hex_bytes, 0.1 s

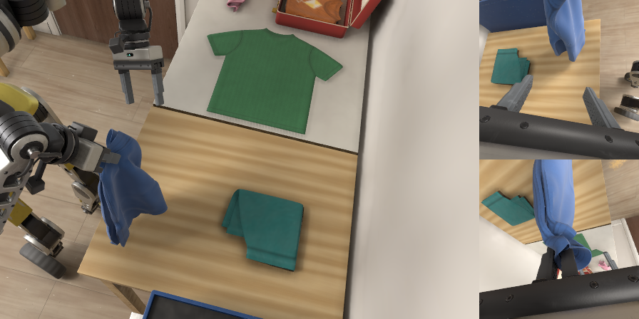R -208 694 395, 41 85 34, -84 21 50, 8. L -171 746 586, 13 76 -63, -87 39 30, 80. Base. Camera 1836, 7 86 50, 100 -8 0

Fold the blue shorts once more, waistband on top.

800800800800800800F0C8637E07CD7F98318B5431800800800
